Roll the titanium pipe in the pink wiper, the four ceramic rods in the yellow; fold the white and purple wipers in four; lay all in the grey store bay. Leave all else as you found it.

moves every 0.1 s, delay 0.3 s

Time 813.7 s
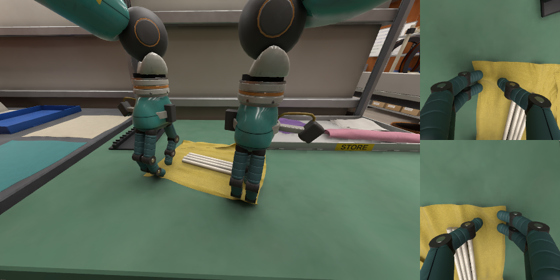C526 R518548300499600498462498408022t500480646i512519647m488518646e582456281 L473548317499600498537502593022t500520646i512481647m488481646e422453282 E500526

R500502500 L500503500
R500503500
L500503499
R500503500
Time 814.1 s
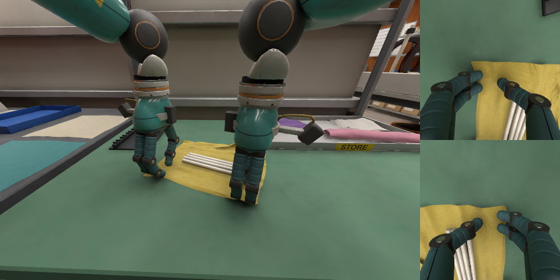C526 R518548300499600499462498408022t500480646i512519647m488518646e582457281 L473549317499600498537502593022t500520645i512481647m488481646e422454282 E500526

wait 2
Rt500503500i500496500m500496500 Lt500497500i500504500m500504500
R500502499t500504500i500495500 L499502499t500496500i500505500
R499502498t500504500m500495500 L499502498i500505500m500505500
R499501497t500504500i500495500m500495500 L498502497t500496501i500505500m500505500
R499501497t500504500i500496500m500495500 L498502497t500497501i500505500m500505500
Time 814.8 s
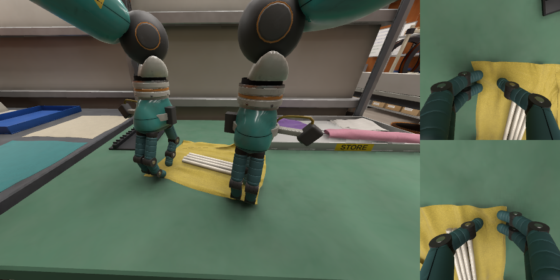C526 R518549301499600499462499408020t500481645i512518646m488518646e582457282 L474549317499600498537502593021t500519645i512482647m488482646e422454282 E500526

R499501498i500496500m500495500 L498502497t500496500i500505500m500505500
R499501498t500504500i500496500m500495500 L498502497t500495500i500505500m500505500
R499502497i500496500m500495500 L498502497i500505500m500505500
R499502497t500504500i500496500m500495500 L498502497t500496500i500505500m500505500
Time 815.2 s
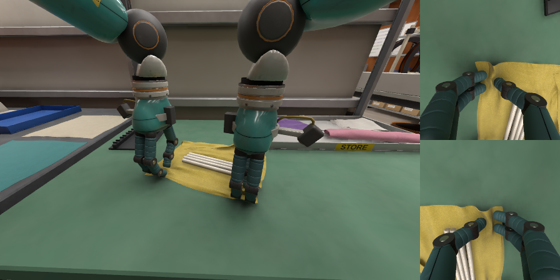C526 R517549300499600499462499408009t500486645i512512646m488512646e582457282 L473549316500600498537502593009t500514645i512488647m488487647e421453282 E500526

Rt500502500i500496500m500495500 Lt500496500i500505500m500505500
Rt500499500i500496500m500494499 Lt500496500i500505500m500505500
R500502499i500496500m500493499 L499503500t500496500i500505500m500505500
Ri500495500m500498499 L499503500t500499499i500501499m500501499
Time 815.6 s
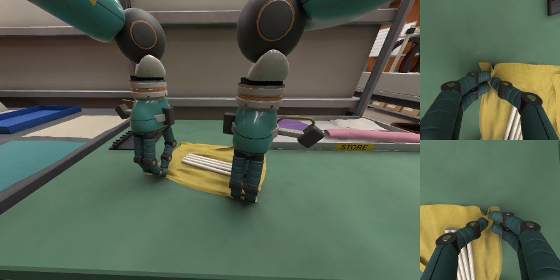C526 R517549299499600499462499408003t500488645i512508646m488508647e582457282 L473549315499600498537502593000t500509645i512493647m488493647e421453281 E500526

Ri500495500 Lt500494498i500505498m500505498
Rt500505498i500499499m500496498 L499503500t500490496i500508497m500508497
Rt500508497i500497498m500492497 L499502500t500489495i500509496m500509496
Rt500511496i500496497m500490496
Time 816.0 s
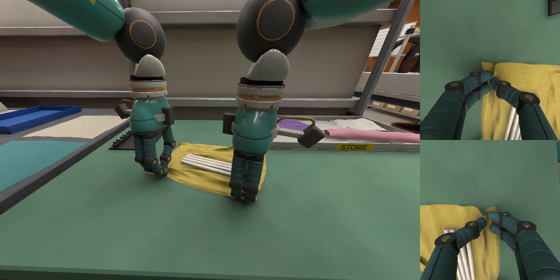C526 R517549299499600499462499408002t500486646i512504647m488506647e582457282 L473549315499600498537502593000t500508646i512496647m488495647e421453281 E500526

Lm500509496
hold
hold
R500500498500499500500 L498500497500499500500
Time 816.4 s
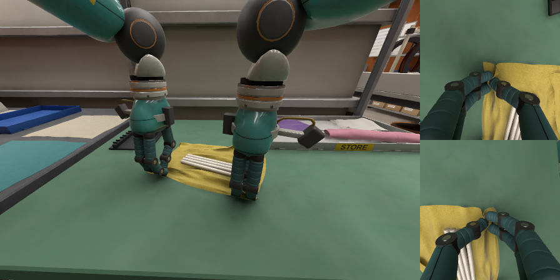C526 R517549299499600499462498408000t500490644i512502646m488502646e582457282 L473549315499600498537502593000t500507646i512496647m488496647e421453281 E500526

R501498497500498500500 L498498494500497500500
R501497497500497500500 L498497491500495500500
R501496496500496500500 L498496489500494501500
R502497495499495500500 L498497488500495501500
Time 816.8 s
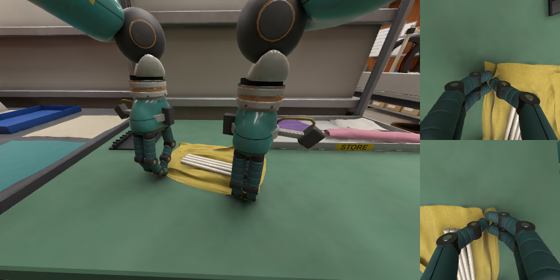C526 R517549298499600499463498407000t500490644i512502646m488502646e582456281 L473549314500600498536502593000t500507645i512496647m488496647e420452281 E500526

R502498495499495500500 L499499487500495500500
R502500495500495500500 L501500487500495500500
R503500494500495500500 L501500487500496500500
R504500494500495500500 L501500487500496500500
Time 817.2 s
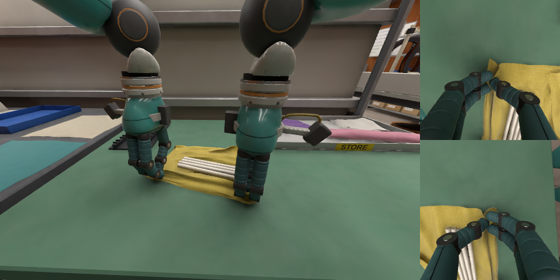C526 R518547296499600498469498405000t500490644i512502646m488502646e583455281 L472547309499600498529502596000t500507645i512496647m488496647e418449280 E500526

R504500494500496500500 L501500487500495500500
R503500494500496500500 L502500487499495500500
R503500493499495500500 L502500487499496500500
R504500493499495499500 L501500487500496500500
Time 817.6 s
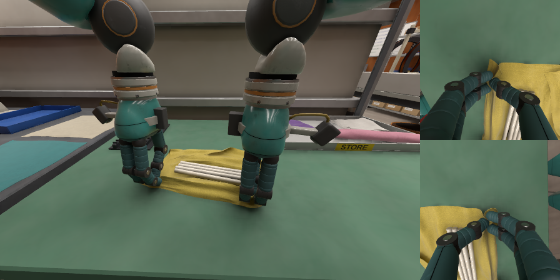C526 R519547294499600498475498403000t500490644i512502646m488502646e584455280 L473547304500600499523501597000t500507645i512496647m488496647e417448279 E500526

R504500493500495500500 L501500487500496500500
R503500493500496500500 L501500487500496500500
R503500493500496500500 L501501487500496500500
R503500493500496500500 L501501487500496500500
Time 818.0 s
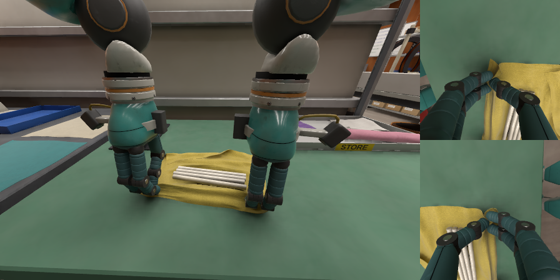C526 R520547291500600498482498402000t500490644i512502646m488502646e586455280 L473547298500600498516502599000t500507645i512496647m488496647e417446279 E500526

R503500493500496500500 L502501487500497501500
R503501492500496500500 L502500487500497501500
R503501492500496500500 L501500487499496500500
R503500492500496500500 L501500487500496500500
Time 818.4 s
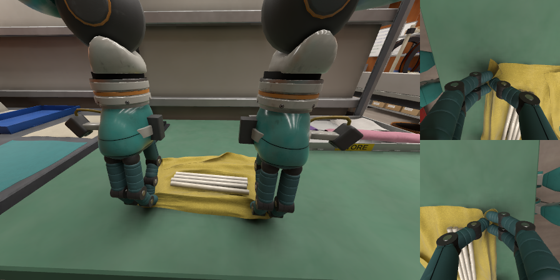C526 R521547289500600498488498401000t500490644i512502646m488502646e588454279 L474547293500600498510502599000t500507645i512496647m488496647e417445278 E500526

R502500492500496500500 L501501487500497500500
R502500492500496500500 L502501487500497500500e504495500
R503500492499497500500 L502500487500496500500
R503500492500497500500e500496499 L502500487500496500500
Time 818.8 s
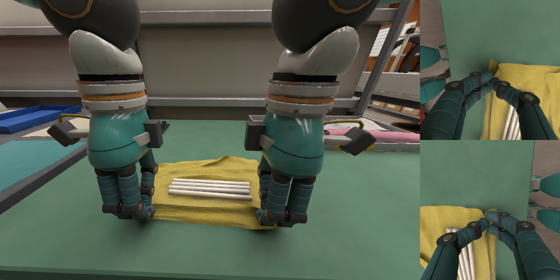C526 R523547285500600498494498400000t500490644i512502646m488502646e589454279 L475547287500600498505502600000t500507645i512496647m488496647e417444278 E500526

R502500492500497500500 L502500488500497500500
R501500494500497499500 L501500490499498500500
R501500496 L501500493499498500500
R501500498500499500500
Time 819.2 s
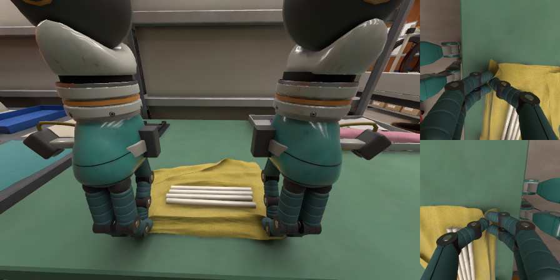C526 R524546281500600498500498400000t500490644i512502646m488502646e590453278 L476547281500600499499501600000t500507645i512496647m488496647e419442278 E500526

L500501499
hold
hold
Rt500507497
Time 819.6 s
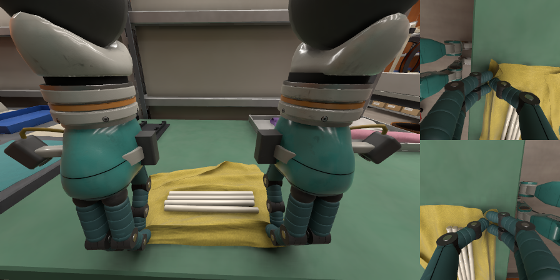C526 R524546280500600498503498400000t500490644i512502646m488502646e590452278 L476547278500600498497502600000t500507645i512496647m488496647e419442278 E500526

R501500500t500502498i500501499m500501499
R502500500t500493501i500512501m500512501
R502499500t500486501i500519501m500520501
R502497500i500519501m500519501
R501496500i500512500
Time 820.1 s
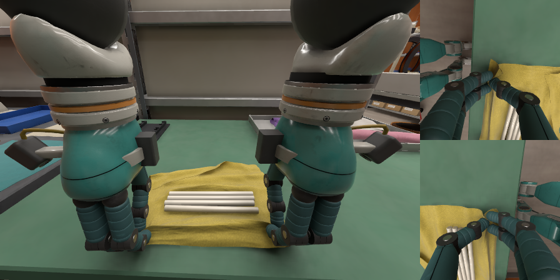C526 R524546280500600498503498400000t500490644i512503645m488503645e590452278 L476547278500600498497502600000t500507645i512496647m488496647e419442278 E500526

Rm500505500
R500499500i500502500
hold
L500500500501500500500
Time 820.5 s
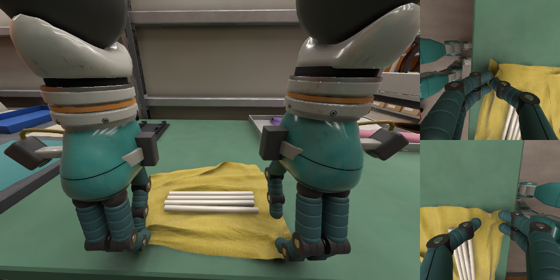C526 R525545280500600498503498400028t500477645i512522646m488522646e591452277 L476547278500600498497502600000t500507645i512496647m488496647e419442278 E500526

hold
hold
R500494500t500495500i500504500m500504500
R499488502t500490500i500510500m500510500
R497484508501498500500
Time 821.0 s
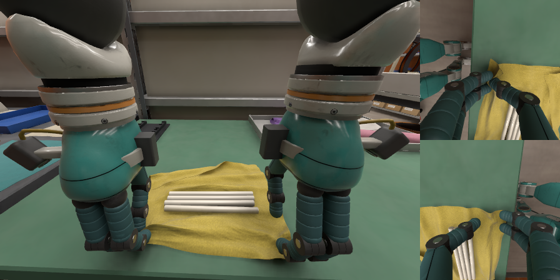C526 R525545280500600498503498400029t500476645i512523646m488523646e591452277 L476547278500600499497501600000t500507645i512496647m488496647e419442278 E500526

R495485514502496500500t500494500m500507500
R491488519503495500500
R487493522503495500500 L500500500
R485496522503496501500
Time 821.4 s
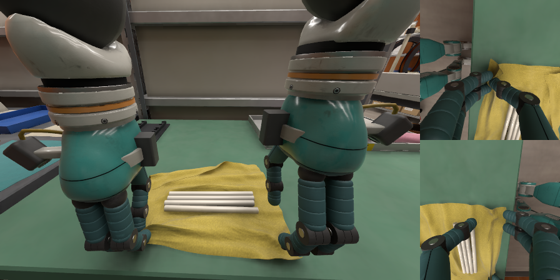C526 R524541281500600499504499400044t500469645i512530646m488530647e591449277 L476547278500600499497501600000t500507645i512496647m488496647e419442278 E500526

R485498522503496501500
R484499521503496500500
R483499520503496500500e482500506
R480499519502495500500e481500506
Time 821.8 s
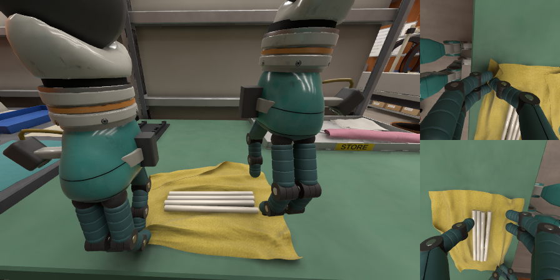C526 R519537290499600503511503401049t500466645i512533646m488533647e587448278 L476547278500600499497501600000t500507645i512496647m488496647e419442278 E500526

R479500518501495501500e480504506
R478501516501496501500
R478501515501496500500
R477501515501496500500
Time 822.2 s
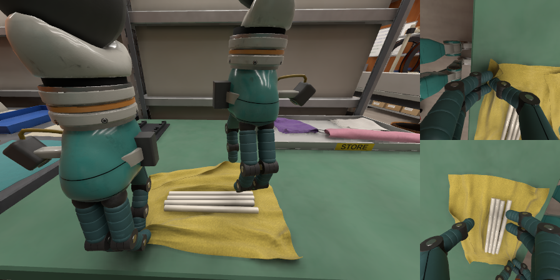C526 R512537299499600506518506402049t500466645i512533646m488533647e580449281 L476547278500600499497501600000t500507645i512496647m488496647e419441278 E500526

R477501514501496500500
R477502513501496500500
R476503512501496501500
R475503510501496501500
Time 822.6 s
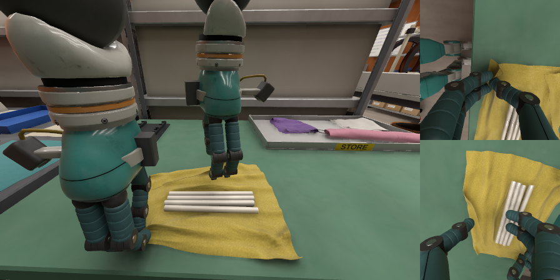C526 R502537306498600507524507403049t500466645i512533646m488533647e570452283 L476547278500600499497501600000t500507645i512496647m488496647e419442278 E500526

R475503509501496500500
R474503508502495500500e475505500
R474505506502495501500e475505499
R475507504501497501500
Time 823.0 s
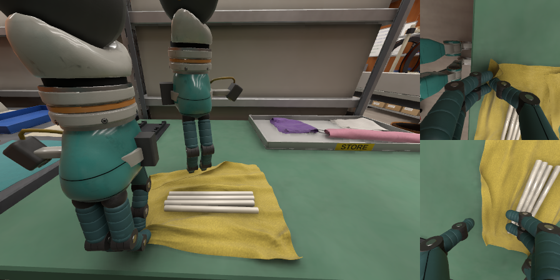C526 R491538311497600508530508405049t500466645i512533646m488533647e561456285 L476547278500600499497501600000t500507645i512496647m488496647e419441278 E500526

R477510502500498500500
R483511500
R489509500
R495505500
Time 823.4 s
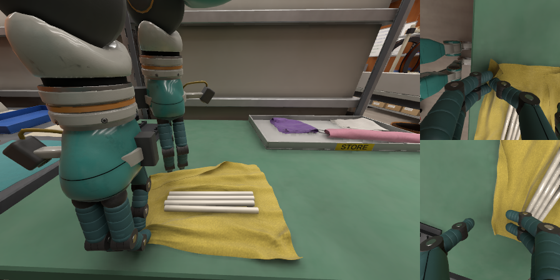C526 R480540314496599509536510407049t500466645i512533646m488533647e550459284 L476547278500600499497501600000t500507645i512496647m488496647e419441278 E500526

hold
hold
R500501500
R500502499
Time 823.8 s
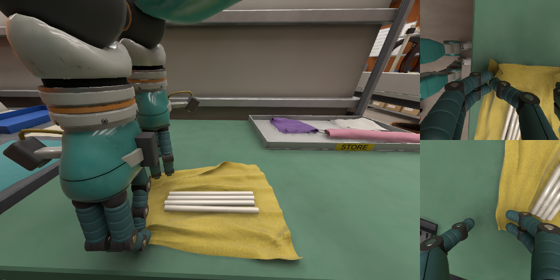C526 R475544314497600509537510408049t500466645i512533646m488533647e544463284 L476547278500600499497501600000t500507645i512496647m488496647e420442278 E500526

R500503499
R501504499
R501505499501500501500
R500505498
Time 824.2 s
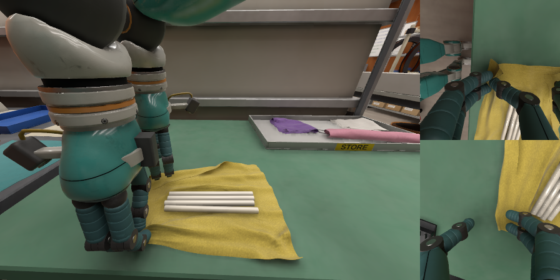C526 R475544314496600509537510408049t500466645i512533646m488533647e544463284 L476547278500600499497501600000t500507645i512496647m488496647e419442278 E500526

R500503499
R500502500
R500501500
hold
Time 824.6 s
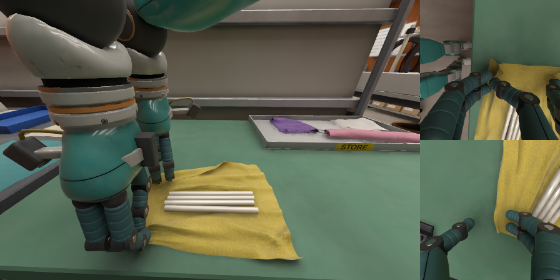C526 R475547314496599510537511408049t500466645i512533646m488533647e544464284 L476547278500600499497501600000t500507645i512496647m488496647e419442278 E500526

hold
R500500500
R500501500
R500502500
hold
R500501500
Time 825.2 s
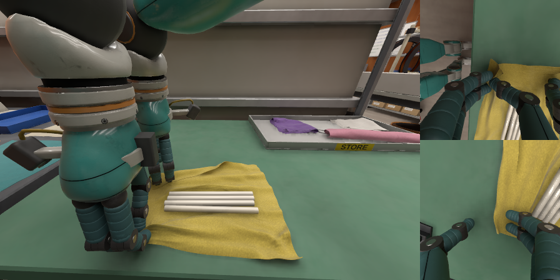C526 R475547314496599510537511408049t500466645i512533646m488533647e544465284 L476547278500600499497501600000t500507645i512496647m488496647e419442278 E500526

R500501500
hold
R500501500
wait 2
R500501502
R499500505501500500500i500501500
R499500507502500500500
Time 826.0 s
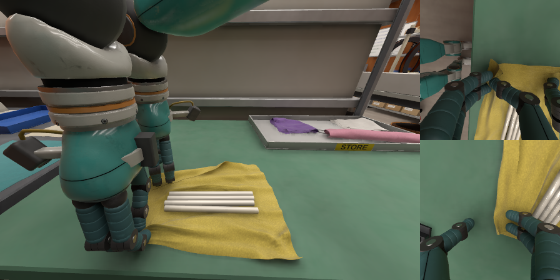C526 R475548314496599510537511408049t500466645i512533646m488533646e544465284 L476547278500600499497501600000t500507645i512496647m488496647e419442278 E500526

R499500508503500501500i500501501
R499500508503500501500
R499500508503500501500
R498500508503500501500i500499500
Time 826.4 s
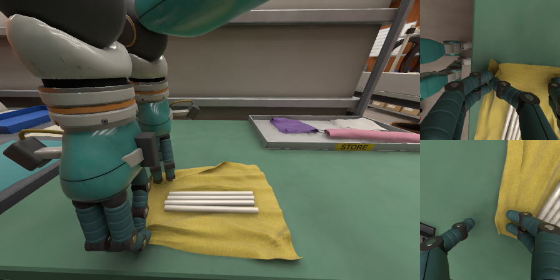C526 R475547316495599512537513408050t500466645i512533646m488533646e544465284 L476547278500600499497501600000t500507645i512496647m488496647e419442278 E500526

R499500508503500501500i500498500
R499500508503500501500i500497500
R499500508503500501500
R499500507503500501500i500498500
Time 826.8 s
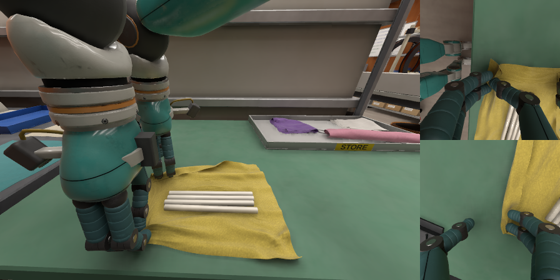C526 R474547319494599516536517408051t500466645i512535647m488533646e543465284 L476547278500600499497501600000t500507645i512496647m488496647e419442278 E500526

R499499507503500502500i500498500
R499499508503500502500
R499500508i500499500
R498500506502499500500i500501500
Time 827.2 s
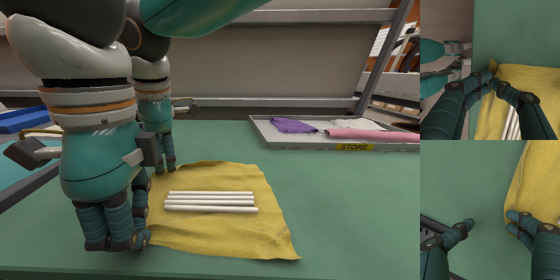C526 R474547323492598520536522409050t500466645i512533647m488533647e544465284 L476547278500600499497501600000t500507645i512496647m488496647e419442278 E500526

hold
hold
hold
hold
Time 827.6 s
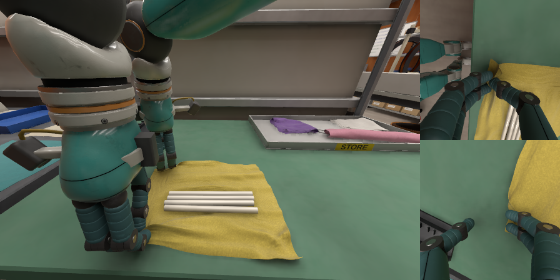C526 R473546325491597522537524410049t500466645i512532647m488533647e543466284 L476547278500600499497501600000t500507645i512496647m488496647e419442278 E500526

R500499503501501501500
R500499506502501502500
R499500508503501502500
R499500507503500501500
R499499507503500501500
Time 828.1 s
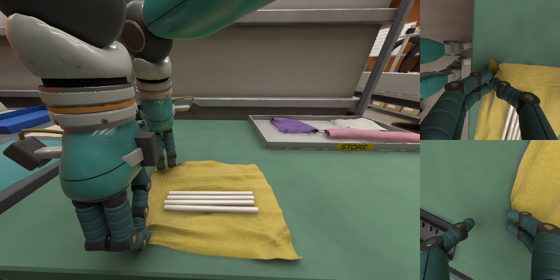C526 R473546326491597524536526410050t500466645i512533647m488533647e543466284 L476547278500600499497501600000t500507645i512496647m488496647e419442278 E500526

R499499507502500501500
R499499508502500501500
R499500507502500501500
R499500504502500501500
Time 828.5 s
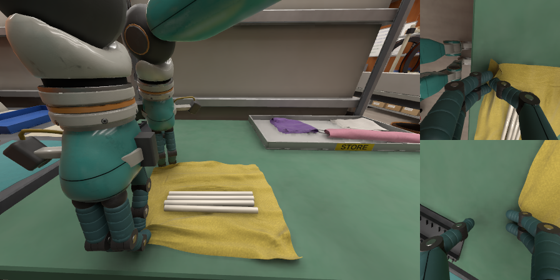C526 R473546329489595528535530411050t500466645i512533647m488533647e544466284 L476547278500600499497501600000t500507645i512496647m488496647e419442278 E500526

hold
hold
hold
R500493502t500504500i500495500m500496500
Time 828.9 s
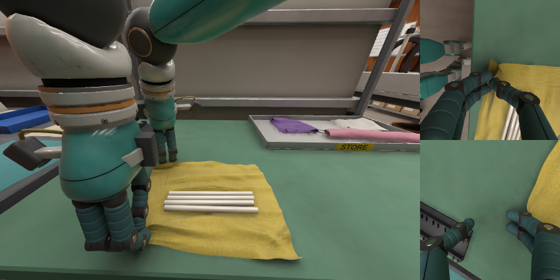C526 R472546332487595530534533412050t500466645i512533647m488533647e544467284 L476547278500600499497501600000t500507645i512496647m488496647e419442278 E500526

R501486502t500512500i500488500m500488500
R505483499497502499500t500512500i500487500m500488500
R511484493494504498500t500504500i500497500m500496500
R517487489493505498500t500508498i500493498m500493499
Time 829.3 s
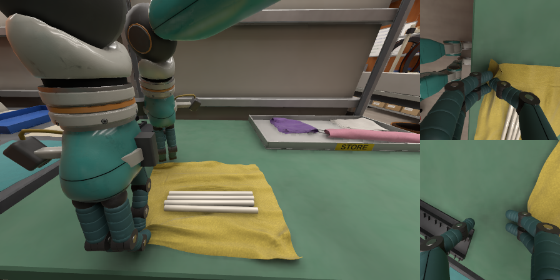C526 R472543332487594530534533412042t500470646i512529647m488530647e544465284 L476547278500600499497501600000t500507645i512496647m488496647e419442278 E500526

R521492485494505498500t500503500i500497500m500497500e517487502
R523496483495504498500t500508497i500493498m500494498e519488501
R524497482495504498500t500516494i500487496m500488496e520490501
R523498482494504498500t500502500i500498500m500498500e520492500
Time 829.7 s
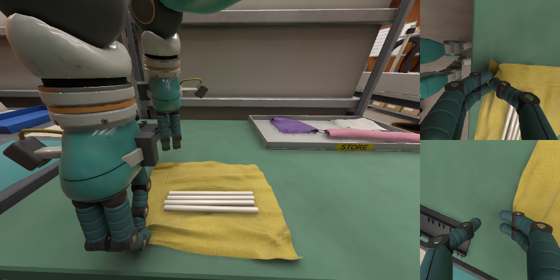C526 R478538329491597523530525408025t500479645i512521646m488522646e547462284 L476547278500600499497501600000t500507645i512496647m488496647e419442278 E500526

R523500482494504498500t500505499i500496499m500495499
R523499482495505499500t500490504i500507503m500505503
R522500482496505499500
R522501481496505499500
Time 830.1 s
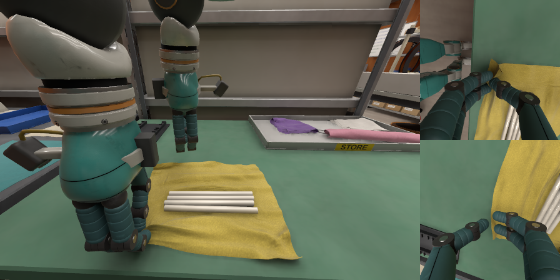C526 R489537319496599515524516404010t500487643i512514645m488515645e559456285 L476547278500600498497502600000t500507645i512496647m488496647e419442278 E500526

R523500482496505499500
R523500482496505500500i500501500m500501500
R523501481496505500500e521493496
R523501481496505499500
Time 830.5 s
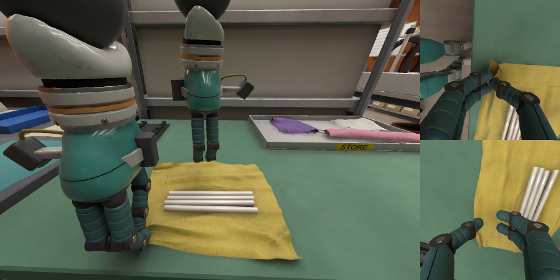C526 R499537311498599510516510402021t500480645i512519647m488518647e568454284 L476547278500600499497501600000t500507645i512496647m488496647e419442278 E500526

R522501481497505499500
R521501480497505500500
R520502479496505500500
R519502478496505499500
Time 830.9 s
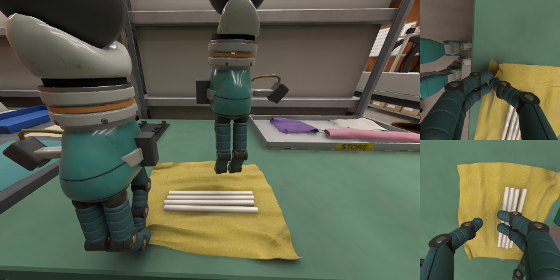C526 R509537303499600505509505401022t500480645i512519647m488519647e578452282 L476547278500600499497501600000t500507645i512496647m488496647e419441278 E500526

R517502477496505499500
R515504475497504500500
R513507474498502500500e511497495
R510510474
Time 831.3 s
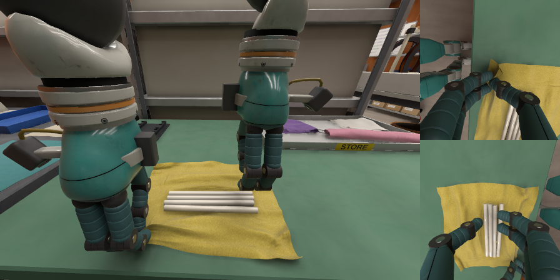C526 R518538293499600500501500400022t500480645i512519647m488519647e586451279 L476547278500600499497501600000t500507645i512496647m488496647e419441278 E500526

R507511476
R505511481
R503507487
R501503493
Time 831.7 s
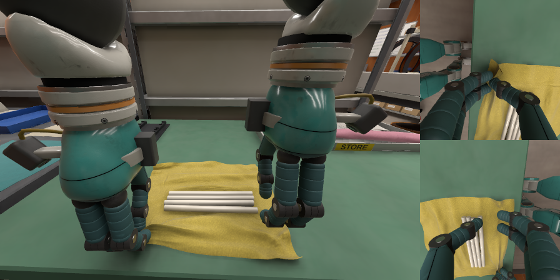C526 R522541283499600499499499400022t500480645i512519647m488519647e590450278 L476547278500600499497501600000t500507645i512496647m488496647e419442278 E500526

hold
hold
hold
R500502501
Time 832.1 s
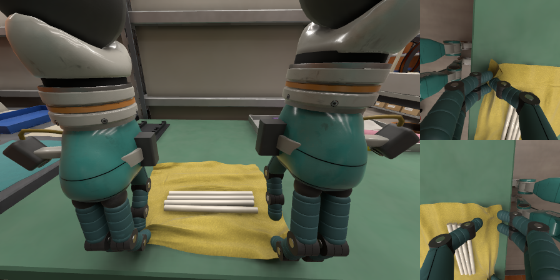C526 R523543278499600499499499400022t500480645i512519647m488519647e591452277 L476547278500600499497501600000t500507645i512496647m488496647e419442278 E500526

R500504501
R500505500
R500505500
R500506500500500499500
R499506500
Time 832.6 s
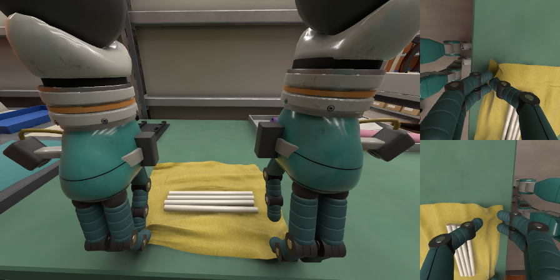C526 R523545278499600498499498400022t500480645i512519647m488519647e591453278 L476547278500600499497501600000t500507645i512496647m488496647e419442278 E500526

R499505500
R499503500
hold
hold
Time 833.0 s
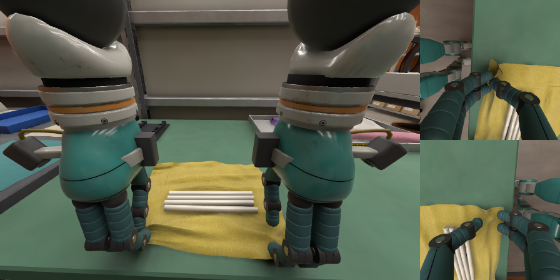C526 R523547278500600498499498400022t500480645i512519647m488519647e590454278 L476547278500600499497501600000t500507645i512496647m488496647e419442278 E500526

R500500500
R500501500
R500502500
R500502500
R500502500
R501502500
